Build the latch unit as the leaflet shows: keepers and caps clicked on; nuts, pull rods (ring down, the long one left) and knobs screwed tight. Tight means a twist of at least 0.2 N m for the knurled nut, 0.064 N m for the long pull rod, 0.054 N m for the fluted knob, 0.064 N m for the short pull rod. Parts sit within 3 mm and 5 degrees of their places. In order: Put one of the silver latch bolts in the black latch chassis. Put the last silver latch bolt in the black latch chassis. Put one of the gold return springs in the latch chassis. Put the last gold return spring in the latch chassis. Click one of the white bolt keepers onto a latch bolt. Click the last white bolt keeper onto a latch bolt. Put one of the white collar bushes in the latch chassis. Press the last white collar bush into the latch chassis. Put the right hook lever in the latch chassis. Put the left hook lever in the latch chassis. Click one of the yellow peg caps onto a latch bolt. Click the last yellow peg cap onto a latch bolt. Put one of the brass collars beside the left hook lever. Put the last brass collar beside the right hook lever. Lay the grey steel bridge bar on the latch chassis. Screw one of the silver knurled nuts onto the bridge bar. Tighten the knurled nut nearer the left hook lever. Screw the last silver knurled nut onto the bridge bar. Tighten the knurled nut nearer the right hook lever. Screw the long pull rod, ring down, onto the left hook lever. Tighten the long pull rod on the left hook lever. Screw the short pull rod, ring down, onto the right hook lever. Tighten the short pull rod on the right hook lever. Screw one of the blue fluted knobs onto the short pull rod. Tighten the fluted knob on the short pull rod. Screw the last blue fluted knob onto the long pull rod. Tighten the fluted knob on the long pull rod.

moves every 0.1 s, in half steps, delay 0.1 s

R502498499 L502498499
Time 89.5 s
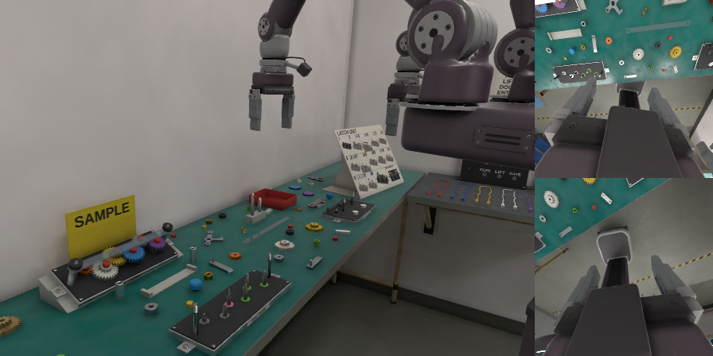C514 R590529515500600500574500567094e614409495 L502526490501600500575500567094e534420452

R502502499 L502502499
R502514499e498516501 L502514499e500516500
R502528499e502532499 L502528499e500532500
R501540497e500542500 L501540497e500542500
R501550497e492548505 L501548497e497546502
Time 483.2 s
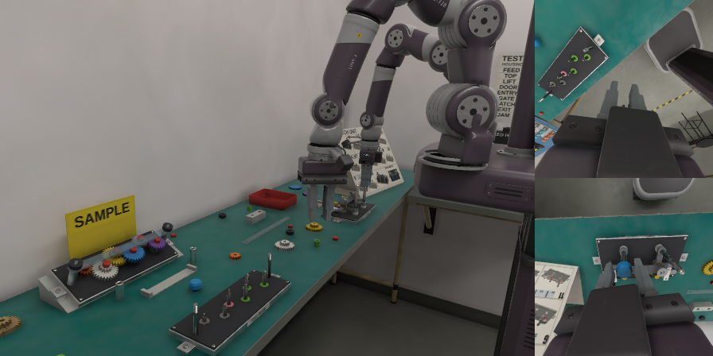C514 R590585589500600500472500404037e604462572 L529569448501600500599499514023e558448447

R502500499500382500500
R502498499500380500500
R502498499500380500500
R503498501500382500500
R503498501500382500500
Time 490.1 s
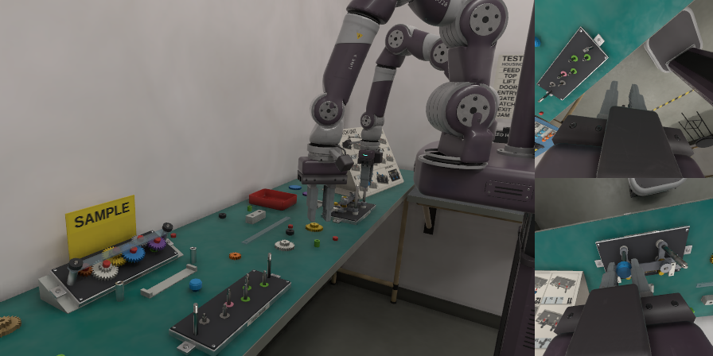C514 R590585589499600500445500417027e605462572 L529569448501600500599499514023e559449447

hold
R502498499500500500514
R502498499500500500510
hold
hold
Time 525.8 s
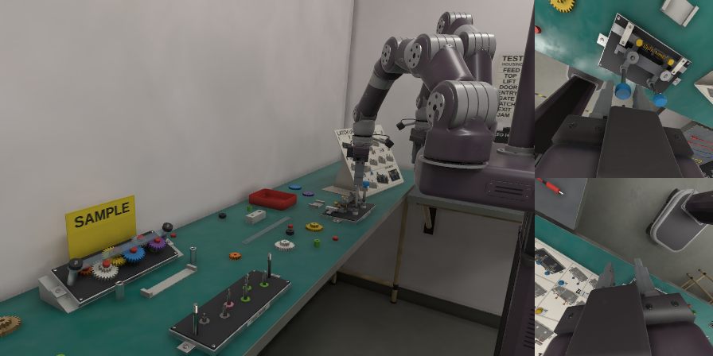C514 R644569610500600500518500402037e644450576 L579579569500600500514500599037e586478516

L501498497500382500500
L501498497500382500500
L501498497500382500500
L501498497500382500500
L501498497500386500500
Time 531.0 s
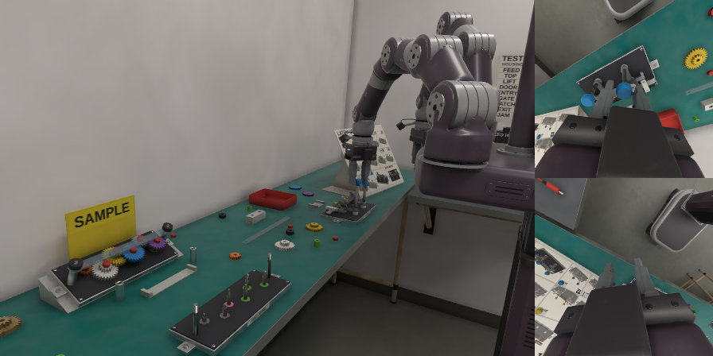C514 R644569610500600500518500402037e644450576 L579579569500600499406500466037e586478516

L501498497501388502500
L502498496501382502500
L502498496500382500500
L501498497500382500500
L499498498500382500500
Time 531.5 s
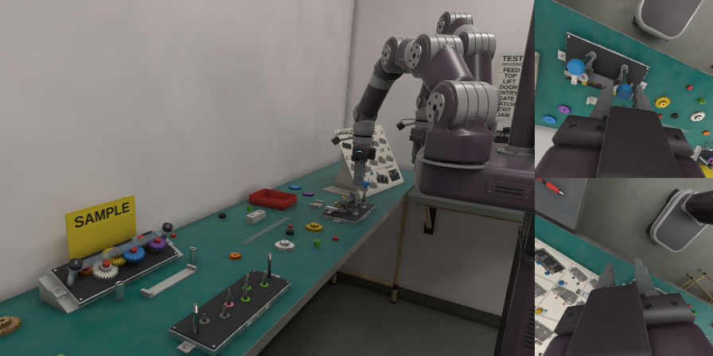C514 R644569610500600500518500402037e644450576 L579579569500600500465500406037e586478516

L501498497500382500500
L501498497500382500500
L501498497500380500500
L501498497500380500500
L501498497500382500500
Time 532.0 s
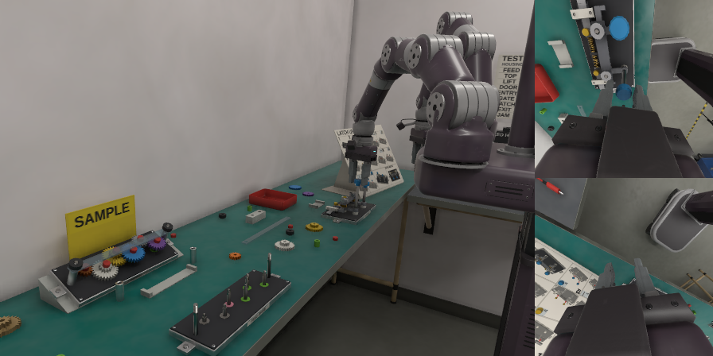C514 R644569610500600500518500402037e644450576 L579579569500600499569499428037e586478516

L501498497500384500500
L501498497502384499500
L501498497502382499500
L501498497500382500500
L501498497500382500500
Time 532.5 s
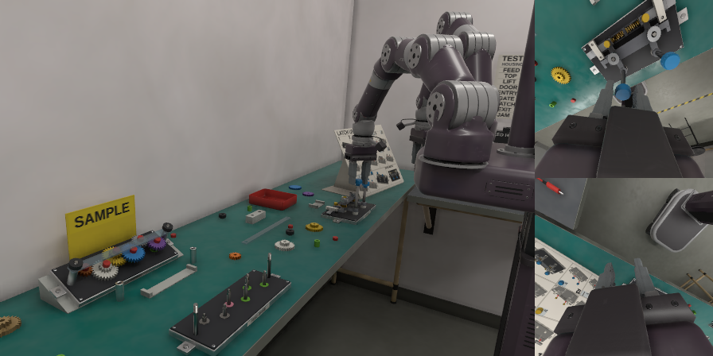C514 R644569610500600500518500402037e644450576 L579579569500600500591500541037e586477516

L501498497500382500500
L501498497500382500500
L501498497500382500500
L501498497502382499500
L501498497502382499500
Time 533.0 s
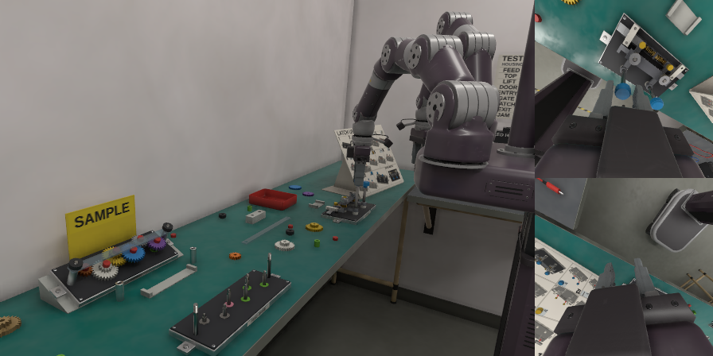C514 R644569610500600500518500402037e644450576 L579579569500600499503501600037e586478516

L501498497500382500500
L501498497500380500500
L501498497500382500500
L501498497500384500500
L501498497501422502500
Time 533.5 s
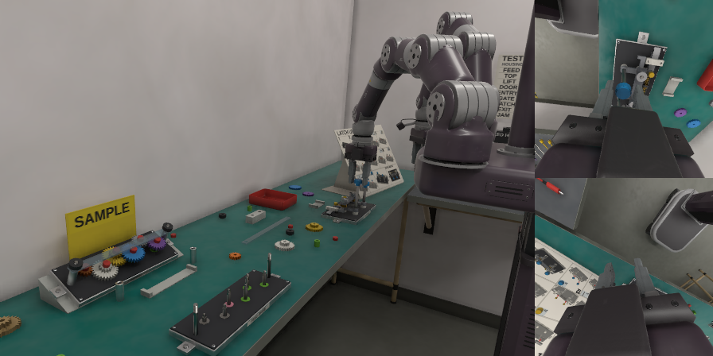C514 R644569610500600500518500402037e644450576 L579579569501600499411501546037e585478516

L501498497501470502500
hold
hold
L501498497500500500495
hold
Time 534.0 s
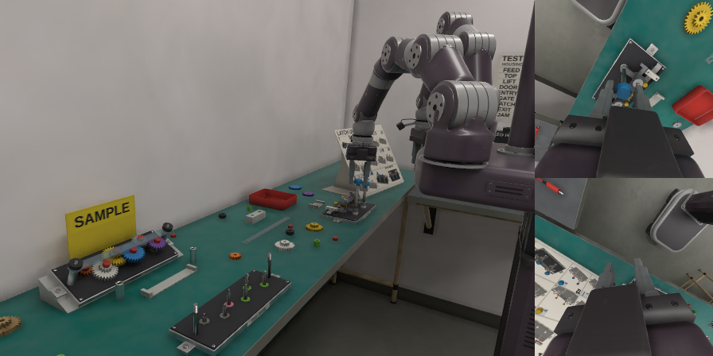C514 R644569610500600500518500402037e644450576 L579579569500600500401500513037e586477516

L501498497500500500495
hold
L501498497500502500495
hold
hold
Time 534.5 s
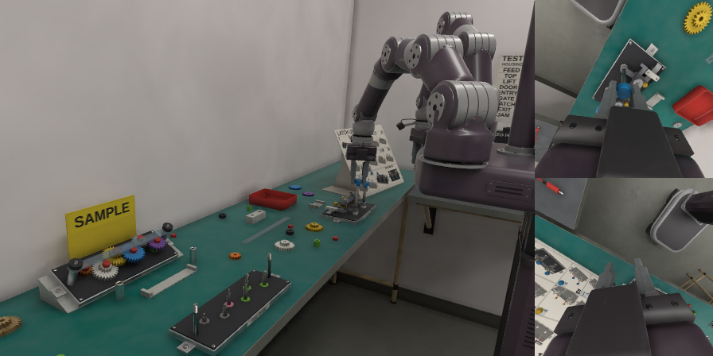C514 R644569610500600500518500402037e644450576 L579579569500600499401500513027e586478516

hold
L501498497500518500495
L501498497500564500500
L501498497500602500500
L501498497500616500500
L501498497500618500500
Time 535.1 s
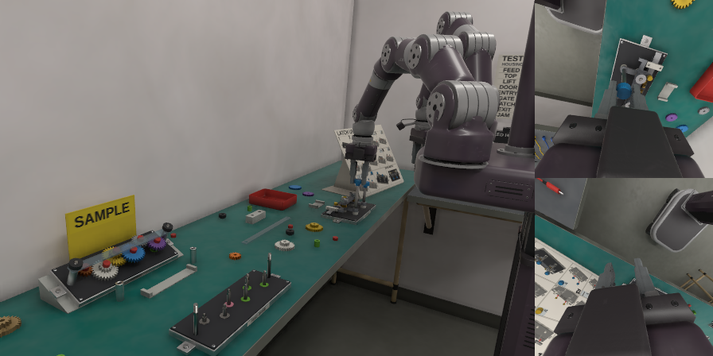C514 R644569610500600500518500402037e644450576 L579579569500600499416500554027e586478516

L501498497502618499500
L501498497502618499500
L501498497500618500500
L501498497500618500500
L502498499500618500500
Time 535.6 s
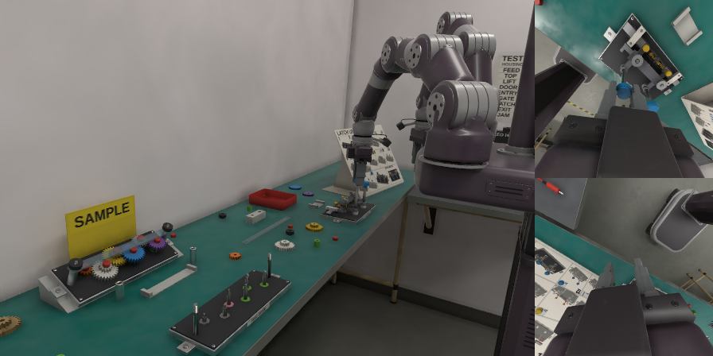C514 R644569610500600500518500402037e644450576 L579579568500600500511500599027e586477516

L501498497500618500500
L501498497501618502500
L501498497501618502500
L501498497500620500500
L501498497500618500500
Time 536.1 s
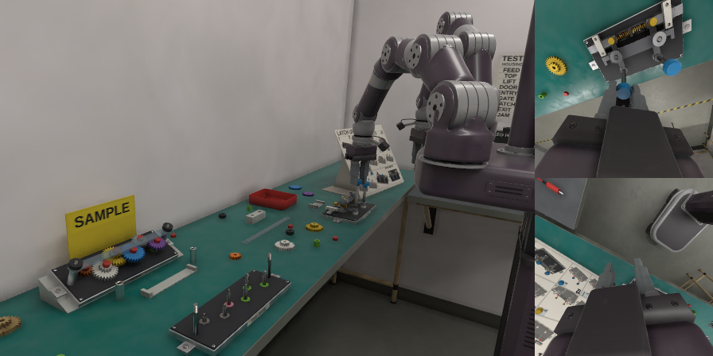C514 R644569610500600500518500402037e644450576 L579579568500600500594500534027e586477516

L499498498500618500500
L501498497500618500500
L502498499501620502500
L502498499501618502500
L501498497500618500500
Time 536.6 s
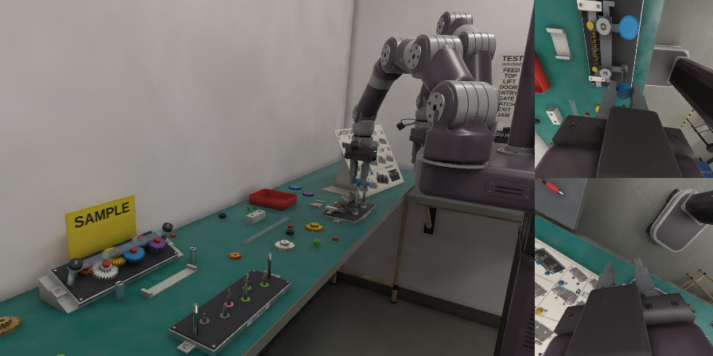C514 R644569610500600500518500402037e644450576 L579579569500600499571499430027e586478516

L501498497502618499500
L501498497502618499500
L501498497500618500500
L501498497500618500500
L501498497500618500500
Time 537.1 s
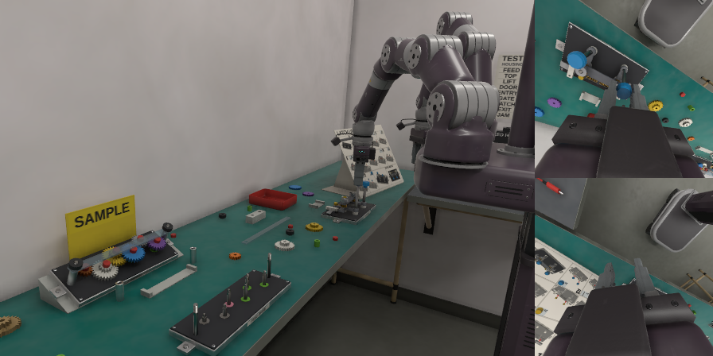C514 R644569610500600500518500402037e644450576 L579579569500600499469499405027e586478516

L501498497502618499500
L501498497502600499500
L501498497500556500500
hold
hold
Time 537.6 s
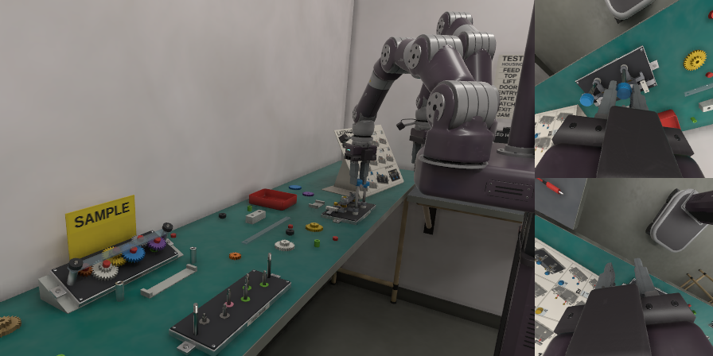C514 R644568610500600500518500402037e644450576 L579579569500600499406500466027e586478516

L502498496500500500514
L502498496502500499510
L501498497502496499500
L501498497500460500500
L501498497500414500500
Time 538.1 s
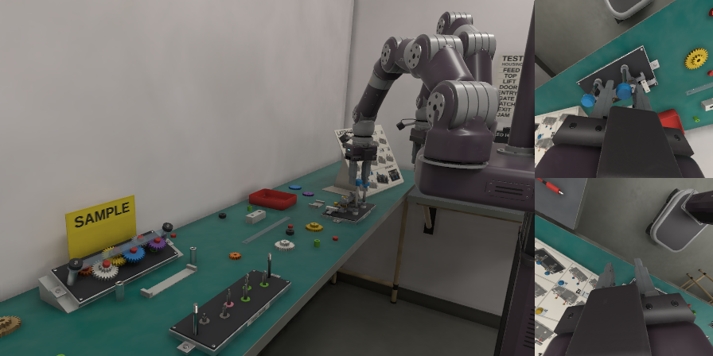C514 R644569610500600500518500402037e644450576 L579579569501600500406500466037e586478516

L501498497500388500500
L501498497500382500500
L501498497500384500500
L501498497500382500500
L501498497498382501500
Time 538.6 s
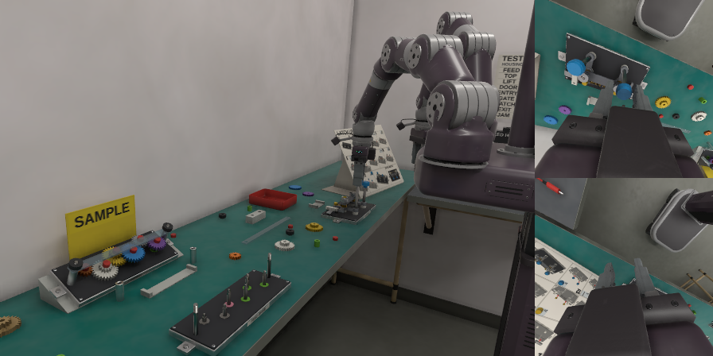C514 R644569610500600500518500402037e644450576 L579579569500600500475500403037e586477516

L501498497498384501500
L501498497500384500500
L501498497502382499500
L501498497500382500500
L501498497500384500500
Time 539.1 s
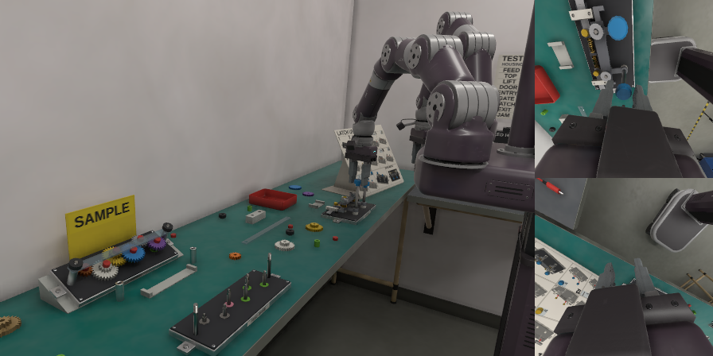C514 R644569610500600500518500402037e644450576 L579579569500600500576500435037e586477516

L501498497500384500500
L501498497500386500500
L501498497500422500500
L501498497500470500500
hold
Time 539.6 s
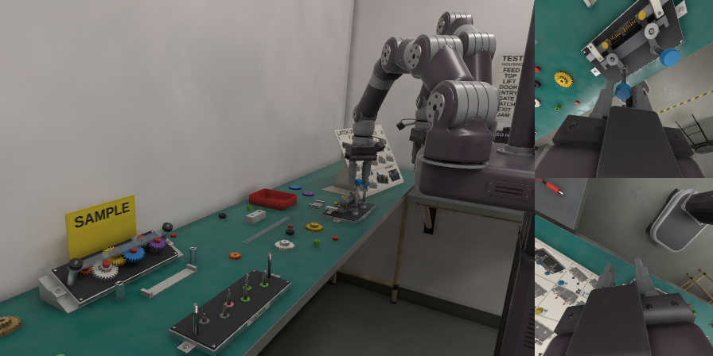C514 R644569610500600500518500402037e644450576 L579579569500600499596500527037e586478516

hold
L501498497502500499495
hold
L501498497500500500495
L501498497500500500495
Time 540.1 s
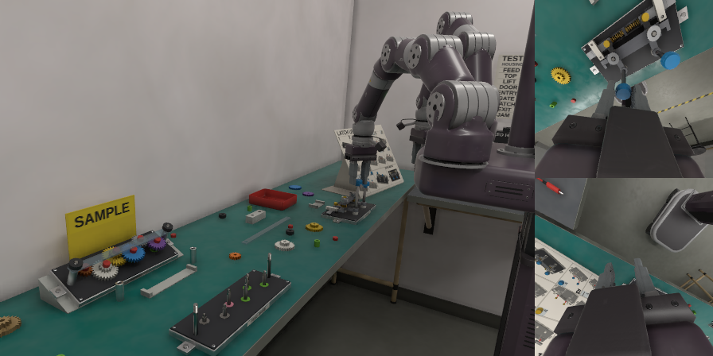C514 R644569610500600500518500402037e644450576 L579579569500600500595500530030e586477516

L501498497500500500495
L501498497500500500495
hold
L501498497500500500495
L501498497500518500500
L501498497500560500500
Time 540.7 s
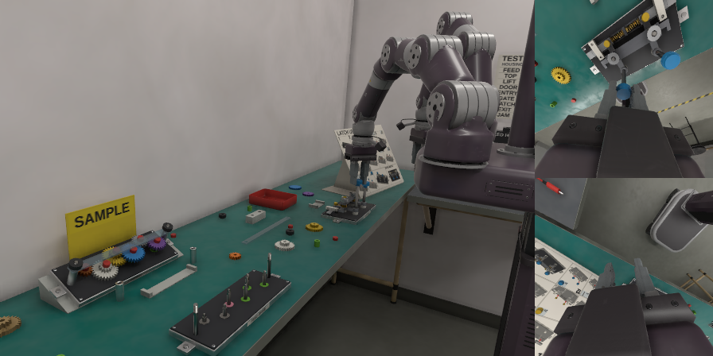C514 R644569610500600500518500402037e644450576 L579579569500600499596500528027e586478516

L501498497500594500504
L501498497501606502500
L501498497501608502500
L501498497500608500500
L501498497500608500500
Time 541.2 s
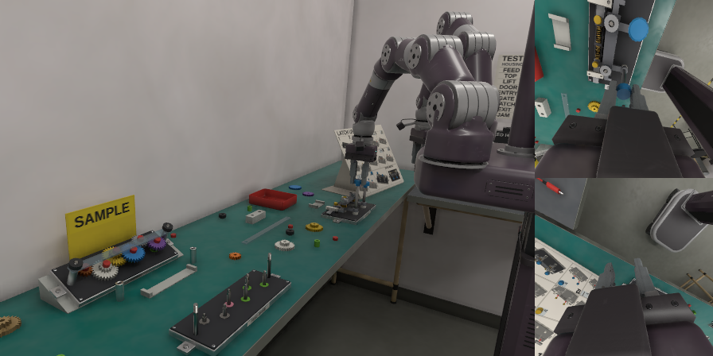C514 R644569610500600500518500402037e644450576 L579579568500600499582500443027e586478516

L501498497500608500500
L501498497500608500500
L501498497500606500500
L502500499502590499500
L502500499502550499500
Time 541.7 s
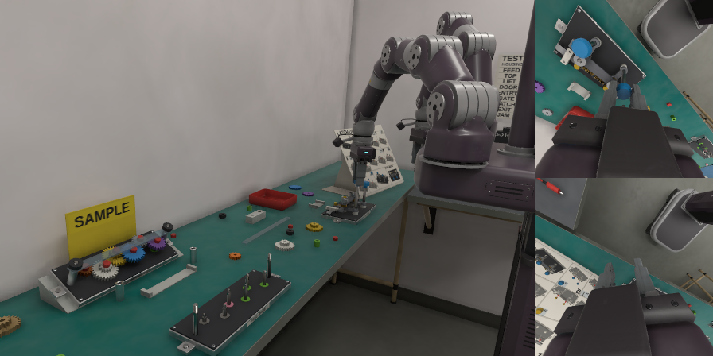C514 R644568610500600500518500402037e644450576 L579579568500600499496499400027e586478516

hold
L502498499503502501500
hold
hold
L499498498500506500500
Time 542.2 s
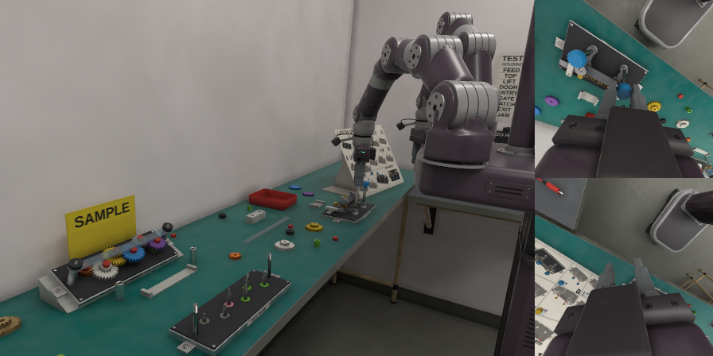C514 R644569610500600500518500402037e644450576 L579579568500600499483499402027e586478516

L499498498500512500500
hold
L502500499
hold
hold
L502500499502506499500
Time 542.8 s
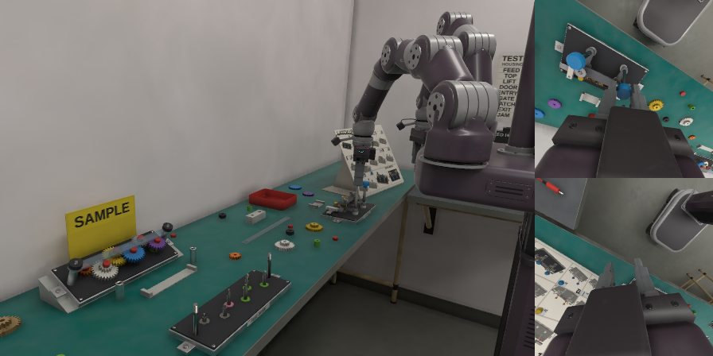C514 R644568610500600500518500402037e644450576 L579579568500600498478498403027e586478516

L502500499502512499500
hold
hold
L502500499503494501500
L502500499503488501500
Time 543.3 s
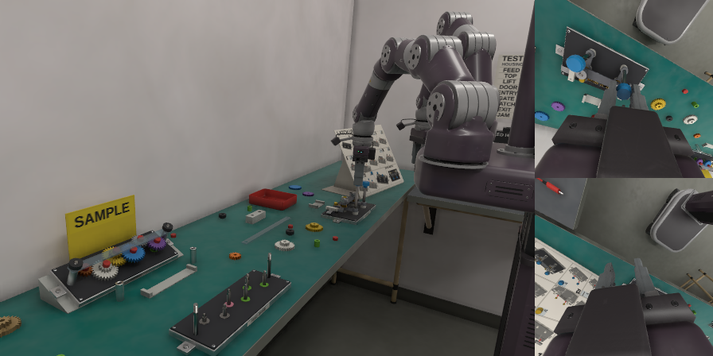C514 R644569610500600500518500402037e644450576 L579579568500600499473499404027e586478516

hold
hold
L499498498500498500515
L499498498500498500510
hold
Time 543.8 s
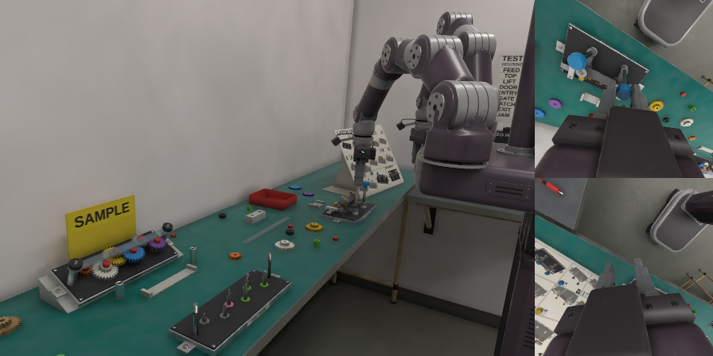C514 R644569610500600500518500402037e644450576 L579579569500600499478499402042e586478516

hold
L501494497
L501476497
L499456491
L487438465500494500500
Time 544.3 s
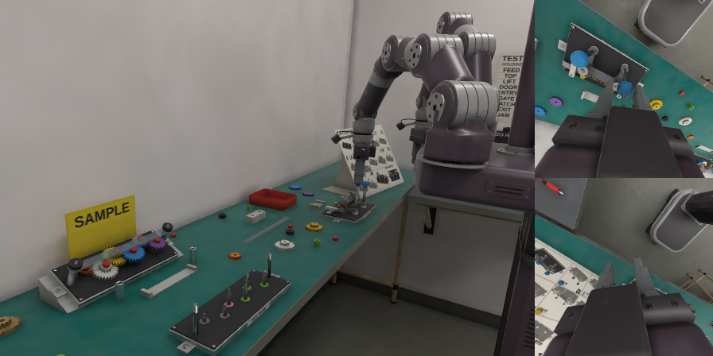C514 R644569610500600500518500402037e644450576 L579576569500600499479499402037e586476515

L473430436500488500500
L463434414500486500500
L461442406500486500500
L464450411497488499500
L468458421497488499500
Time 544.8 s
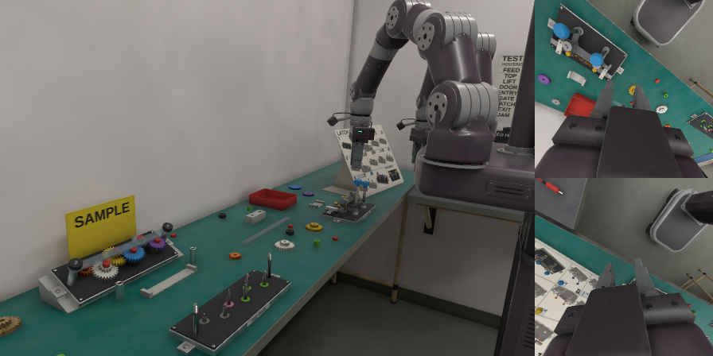C514 R644568610500600500518500402037e644450576 L570560550500600501489501401037e583457501

L476470441497492499500
L484478460497494499500
L491488479
hold
L501500497498500501500
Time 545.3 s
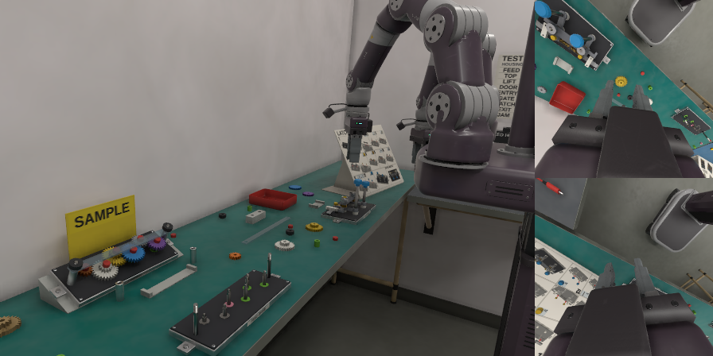C514 R644568610500600500518500402037e644450576 L566554539501600500495500400037e581449491

hold
L501498497
hold
hold
hold
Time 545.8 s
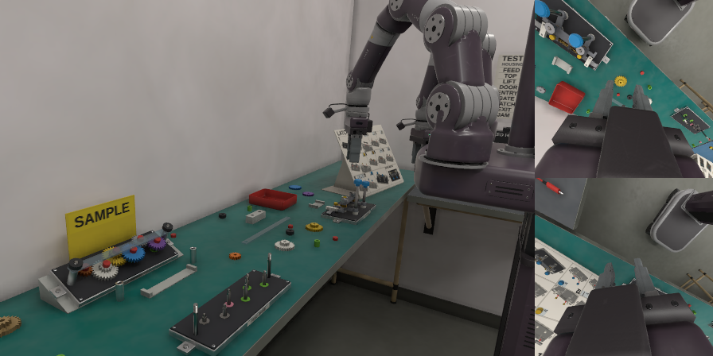C514 R644569610500600500518500402037e644450576 L566554539500600499495499400037e581449491

hold
hold
hold
hold
hold
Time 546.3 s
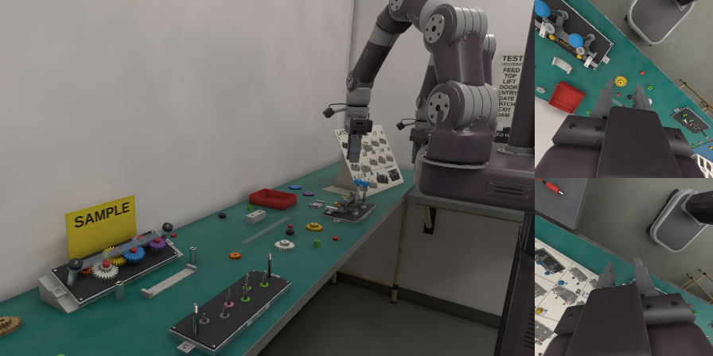C514 R644569610500600500518500402037e644450576 L566554539500600499495499400037e581449491

done
